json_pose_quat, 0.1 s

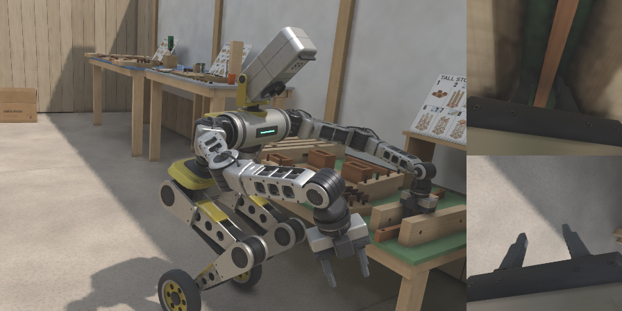R 622 -361 163, 21 35 -91, 65 65 40, 59. L 529 369 22, 1 2 -100, 96 -27 0, 35. Base. Camera 920 -1085 595, -64 73 -26, 73 67 8
{"right": {"position": [0.622, -0.361, 0.163], "rotation": [0.033, 0.366, 0.907, 0.205], "gripper": 0.059}, "left": {"position": [0.529, 0.369, 0.022], "rotation": [0.007, -0.797, -0.604, -0.009], "gripper": 0.035}, "base": [0.000, 0.000, 0.000]}

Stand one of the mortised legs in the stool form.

{"left": {"position": [0.530, 0.368, 0.029]}}
